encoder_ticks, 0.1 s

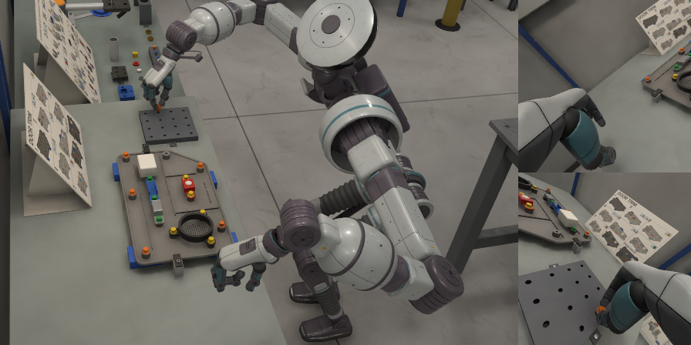R joints 121 74 -82 121 82 -57 13, 677 -286 60, 0 0 -100, 82 58 0, 2, tips 21 40 153, 24 71 155, 9 54 84. L joints -6 72 74 110 86 -85 2, 518 664 194, 1 -1 -100, -100 2 -1, 29, tips 22 -24 153, 22 -92 155, 9 -54 92. Torso joints 282. Base. Camera 717 1616 1348, -17 -75 -64, -98 14 10
3421,2893,1115,3419,2982,1401,2199,2,21,40,153,24,71,155,9,54,84,1979,2866,2892,3303,3029,1076,2071,29,22,-24,153,22,-92,155,9,-54,92,282,0,0,2048

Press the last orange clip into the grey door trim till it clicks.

3447,2878,1144,3421,3007,1354,2212,0,22,48,151,25,63,153,9,54,80,1978,2866,2891,3303,3030,1077,2070,29,21,-24,153,22,-92,154,9,-54,93,282,0,0,2048
